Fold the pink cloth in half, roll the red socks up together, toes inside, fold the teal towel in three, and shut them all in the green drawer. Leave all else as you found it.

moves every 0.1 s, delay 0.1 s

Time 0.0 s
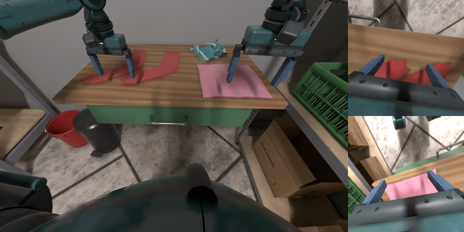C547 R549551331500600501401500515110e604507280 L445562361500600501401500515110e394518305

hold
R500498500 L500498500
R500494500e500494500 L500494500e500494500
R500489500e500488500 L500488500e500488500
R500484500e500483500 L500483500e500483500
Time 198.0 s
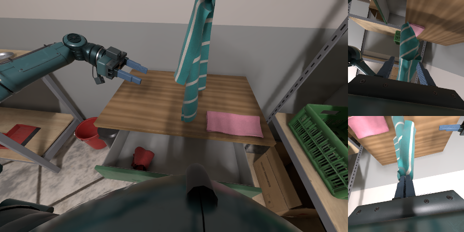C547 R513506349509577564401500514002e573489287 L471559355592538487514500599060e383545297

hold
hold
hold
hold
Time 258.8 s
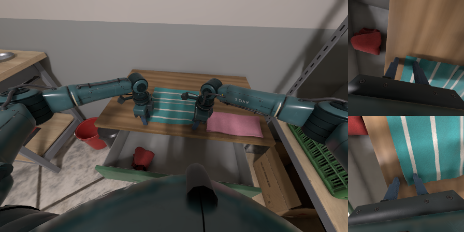C547 R519621352482598507515496599028e584556298 L464622360500600504515496599029e404556312

R501503506 L501502507
R501503505 L501502505
R501503505 L501503505
R501503505 L500503505
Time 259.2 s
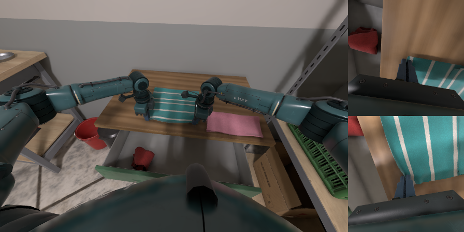C547 R520621354482598507515496599002e583556299 L464622362500600504515496599002e406557313

L500503503
hold
hold
R500501499 L500500499
R500499496 L500497496
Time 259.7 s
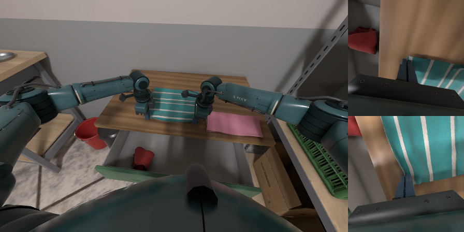C547 R519621355482598506515496599002e582555299 L464622363500600504515496599002e406556313

R499495490500499500500 L499492490
R498491484501499500500 L498488484500499499500
R496490476502500500500 L497488476501499499500
R496492470502500500500 L496490470502500499500
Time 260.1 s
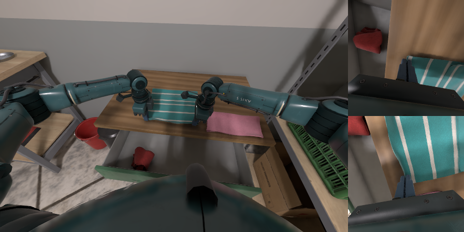C547 R519618348482598508515494599002e587554297 L463618356501600505514495599002e401555310

R495493465503500500500 L495492466503501500500
R494494464503500500500 L495493464504500500500
R494494463503499499500 L495494463504500499500
R495495463503499499500 L495495463504500499500e481494485
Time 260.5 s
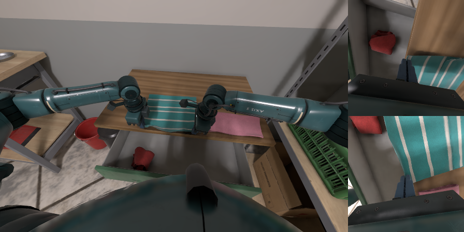C547 R516615332482597514514489598002e594553294 L461615341502599511514489598002e391554303

R495496464504500499500 L495495464504500500500
R495496466504500499500 L495495466503500500500
R495496470 L495496471502500499500
R496496475501500500500 L496496476
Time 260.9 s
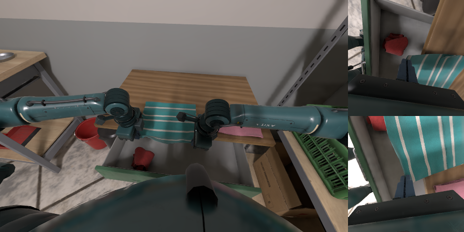C547 R515613318483597519514483598002e597553292 L459613326503599516514483598002e385552298

R497498483 L498497483501500500500
R499499490 L499499490
L499500496
R500500499
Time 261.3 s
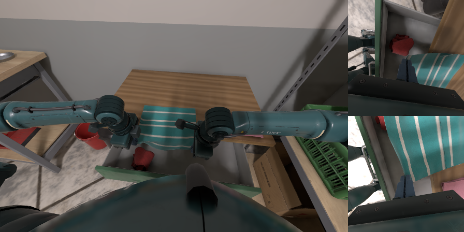C547 R514612313483597520515483597002e597553291 L458612321503598517514483597002e383552296

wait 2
R499499498 L500499499
R498498496 L500499497
R498497492 L499497495
R497496491 L499496495
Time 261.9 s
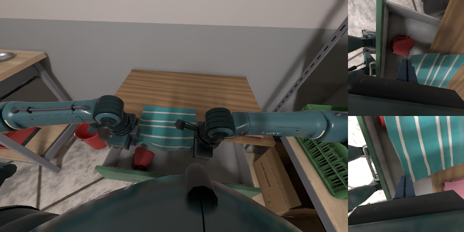C547 R513612312483597519515483597002e597553292 L458612320503598517514483597002e382552295

R497492496500500499500 L499493500499500501500
R498487504499500499500 L499489507
R500482517498500500500 L501484517498501501500
R502477528497500501500 L502480526497501500500
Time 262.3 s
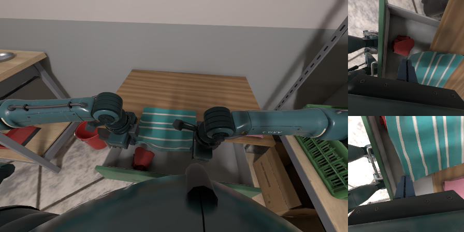C547 R512607311484597519514484598002e596550293 L458608321502599516514484598002e383550297

R503476537495500501500 L503480534495500501500
R503478542494500501500 L502481539494500501500
R503482546494500501500 L503484542494500501500
R503487545494500502500 L503489541493500501500
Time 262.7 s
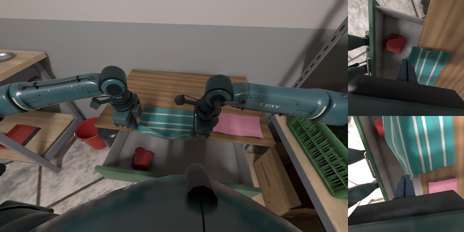C547 R514598328483598511514492599002e593545296 L459599336501600508515492599002e390547304

R503492536494500501500 L503493532494500501500e520494517
R503496524496500501500 L502497522496500501500
R501498511 L501499511
hold
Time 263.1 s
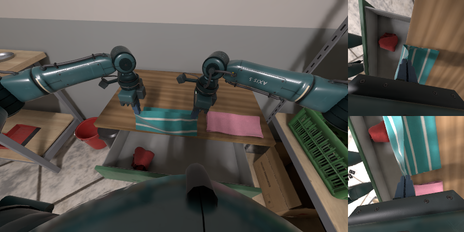C547 R515594341481598503514500599002e588544298 L460596349500600500515500599002e396546309

hold
hold
hold
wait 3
R502503509498501500500 L500502508498500500500
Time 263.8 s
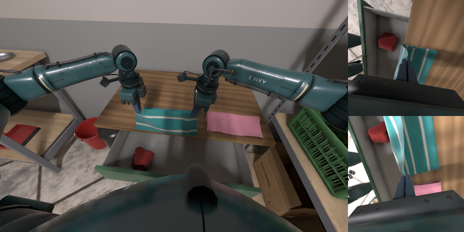C547 R515594341481598503514499599002e588544298 L460596349500600500515500599002e396546309

R504506519496501500500 L501504518497500500500
R505512532495500501500 L502510531495500500500
R506517541494500501500 L503516539494499501500
R507523542494500501500 L503522538493499501500
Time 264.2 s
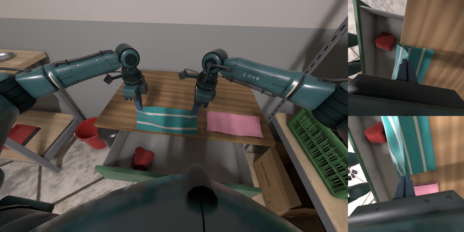C547 R516598351480598497515506599002e579546302 L461599359500600494515506599002e405547314

R507526537495500500500 L503524532495500501500
R506527530497501500500 L503526526496500501500
R504526524498501500500 L503526521497500500500
R503523517499500500500 L502524515
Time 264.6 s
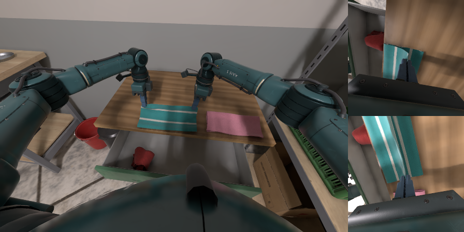C547 R519610366479597488515515598002e561550305 L462610371498599485514515598002e419551319

R502519511 L501520510500500500500
R501514506 L501515506
R501509503 L501509503
R501504502 L500505502
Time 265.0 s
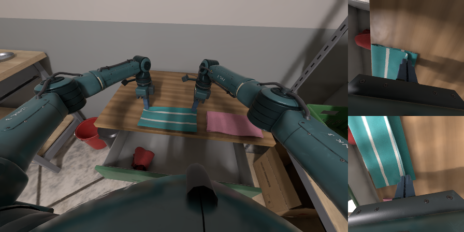C547 R519617370479597487515516598002e551552305 L463617375498599484514516598002e424554320

hold
R499500500
hold
R500500500500500500528 L499500499499500500528
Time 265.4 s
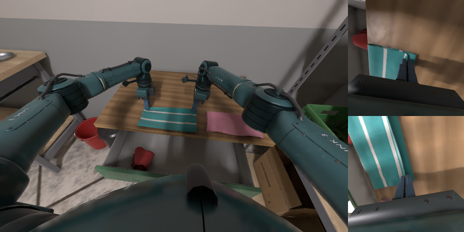C547 R519618370479597487515516598002e549552305 L463618376498599485514515598002e425554320

hold
hold
L501500500
hold
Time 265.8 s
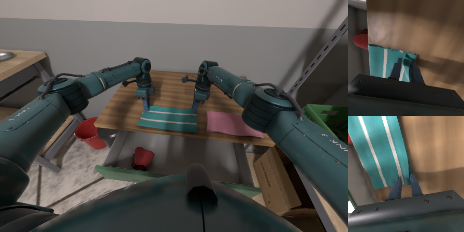C547 R519618370479597487515516598030e549552305 L462618376498599484514516598030e425554320

hold
hold
L500499501501500500500
R500500502502500500500 L500499502502500500500
R500499506506500499500 L501499506506500500500
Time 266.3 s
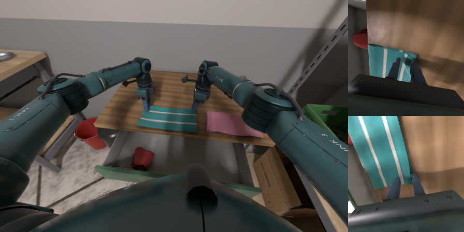C547 R519618370479597489515515598030e551552305 L463618376498599485514515598030e424554320

R501499510510499498500 L502499510510501499500e488496497
R502495513515499498500 L501495513515501498500e481493497
R502490515518500497500 L501489515519500498500e475494494
R502483509516500498500 L501482510517500498500
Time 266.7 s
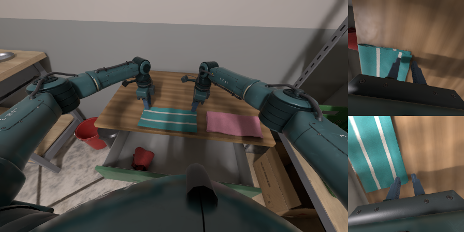C547 R520616376483598509515493599030e564552305 L463616381500600506515494599030e417552318

R501477499512500499500 L500476501512500498500
R501475485 L495474490
R500477471499500500500 L492475479500500500500
R500482469496500500500 L491481477497500500500
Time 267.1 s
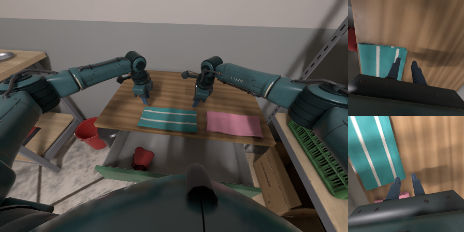C547 R521605370484597519515483597030e578547302 L461605378502599517515483597030e407549315

R500488475496499501500 L493488481497500500500
R500494485 L496494488497500500500
L498498495
hold
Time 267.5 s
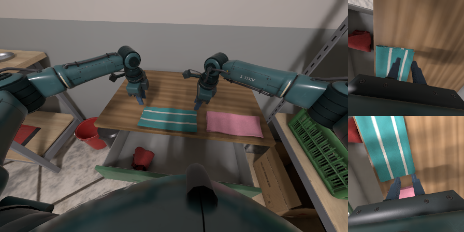C547 R521602363483597517514486598030e583545301 L459602372502599513515486598030e403547313

hold
R499502499500494499518 L500502499499493499518
R499504497500485497500 L500503498498485498500
R500507496501474495500 L499506496497474496500
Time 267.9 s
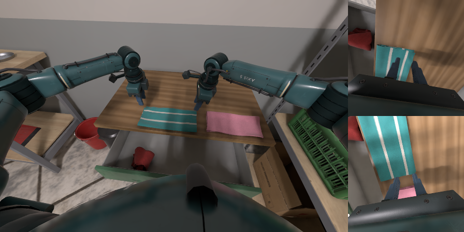C547 R521603363484598515504486599043e582545301 L459602372502599512504488599041e403548313

R500508494502464494500 L499509494496463495500e498504498
R499509493502458493500 L498510493495457495500e498504498
R499510493502455493500 L498510494494455495500e499506498
R499511493501454493500 L498511494493454495500e499507498
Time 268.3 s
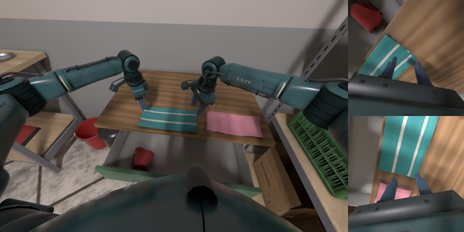C547 R520607360486599509447485583048e580546301 L459607369504600507446497584048e402551312

R500510493501455494500 L498511493493454496500
R500510492500456495500 L499509493493455497500
R500509493500459496500 L499508494494459498500
R499507495500469498500 L499507496495469499500
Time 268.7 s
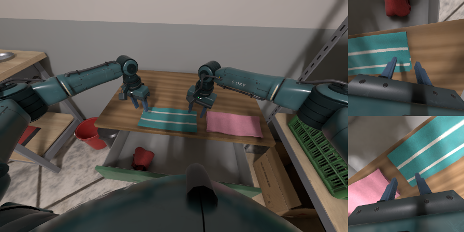C547 R520611357490599503406490533048e578547302 L458611366507600500406507534048e402554311

R500505497500480499500 L499505497497479499500
R500502499500490499500 L500502499499490499500
hold
hold
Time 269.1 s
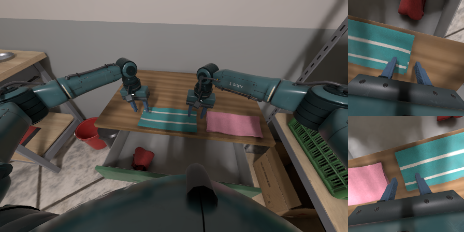C547 R520612356491600501401491515048e577548302 L458612366508600499401509515048e402555311

hold
R501504500 L500505499499500500500
R501509500 L500510499
R501514500 L500515500
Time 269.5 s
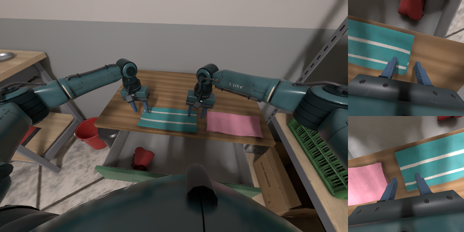C547 R520614356491600501402491515048e577549302 L458614365509600498401509515048e402556311

R500516500 L500517500
R500516500 L500516500
R500513500 L500513500
R501509500 L500509500
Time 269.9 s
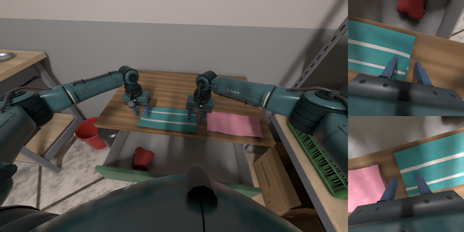C547 R520621356491600501402491515048e576552302 L458621365508600498401509515048e403559310

R501506500 L500506500e501500501
Le500497501
R500502500
hold
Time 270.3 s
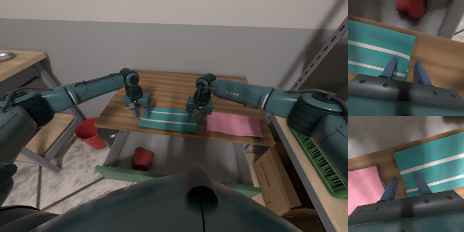C547 R520622356491600501402491515048e576553302 L458622366508600498401508515048e403558311

hold
R500503500500500499500 L500503500500500501500
R500504500500500497500 L500504500500500503500
R500505500499500496500 L500504500500500503500
L500504500
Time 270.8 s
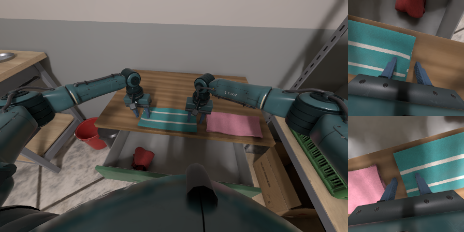C547 R520622356495600501401495515048e574552303 L458622366505600499401505515048e404558311

hold
hold
R500504500500500500500
R500504500500500501500 L500504500499500499500
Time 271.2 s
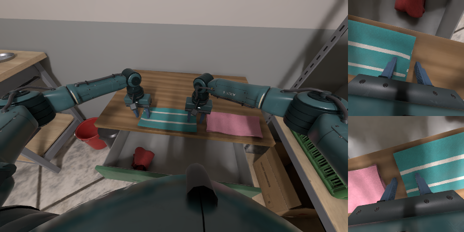C547 R520622356495600501401495515048e574552303 L458622366505600499401505515048e404558311

R500504500500500502500 L500504500499500498500
R500504500500500502500
hold
hold
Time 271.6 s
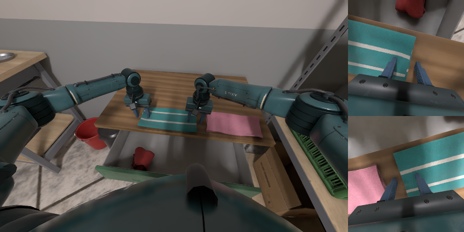C547 R520622357493600501401493515048e575553303 L458622366506600499401506514048e404558311

R498505500500500501460 L502504500499500498460
R495505500500500503460 L506504499499500497460
R491505501500500504460 L509504499499500496460
R487504501501499505461 L513504498499501495460
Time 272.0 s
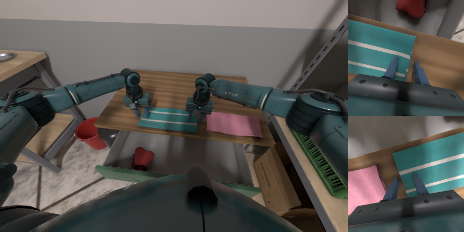C547 R520622357491600501402491516030e575553303 L459622366508600499401508514031e404559311

R486504501 L511504498
R489503501500500503500 L510504498499501497500
R494503501 L506504498
hold
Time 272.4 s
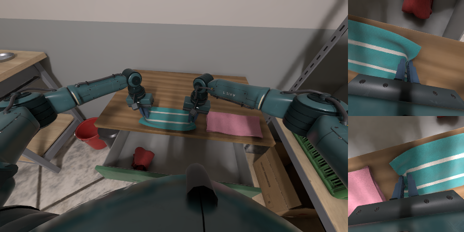C547 R516622357488599502402487515011e574553303 L462622365512599498402512514007e404559311

hold
hold
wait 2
R499498500500500498500 L500499499500500502500
R499492500499500496500 L500493499500500504500
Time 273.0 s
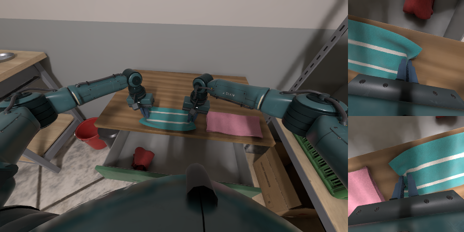C547 R516622357487599502402487515011e573553303 L463622365512599498402512515003e405559311

R499483500499500494500 L501483500500500506500
R499476500499500493500 L501475500501500508500
R499478500499499493500 L501477500501500507500
R500485500499500495500 L500485500501500505500
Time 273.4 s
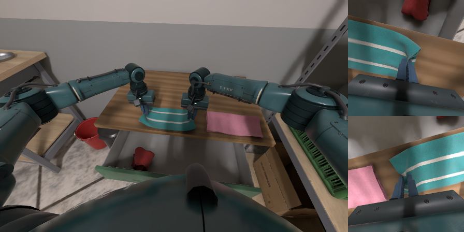C547 R515614357496600501401496515011e570547304 L463614365503600499401503515003e407555314

R499493500499500497500 L500493501
hold
R500500500500500500500 L500500500
hold
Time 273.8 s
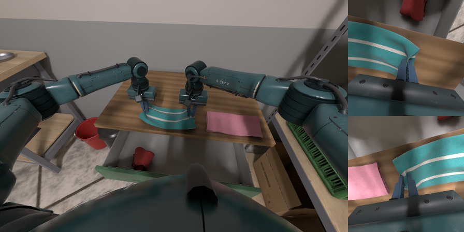C547 R515611357500600500401500514011e568546305 L463612365500600500401500515003e407554314

hold
hold
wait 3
R501495499 L500495499
R502489498 L501488498499500500500
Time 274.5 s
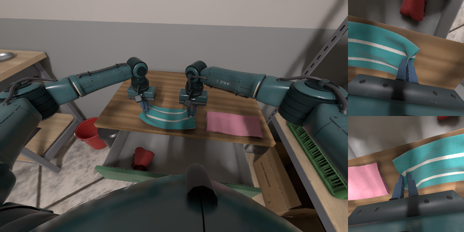C547 R515611356500600500401500515011e569546305 L463611365500600500401500515003e407554314

R502480497499500500500 L502479496
R502476495 L502475496499500500500
R502479495499500501500 L501479496
R502486497 L502485497
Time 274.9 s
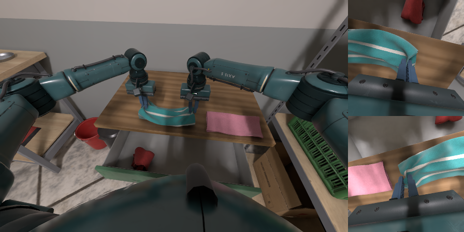C547 R516602355500600499401500515011e572541305 L464602363500600498401500515003e407550314

R502493499 L501492499
hold
hold
R499500500
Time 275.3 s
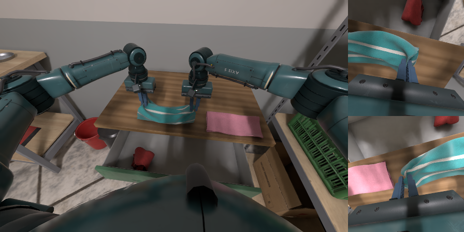C547 R517600355499600499401499515011e572541304 L464600363500600498401500515003e407550315

hold
hold
R500499500 L500499500
R501494499 L501495498
R503488496 L501489496
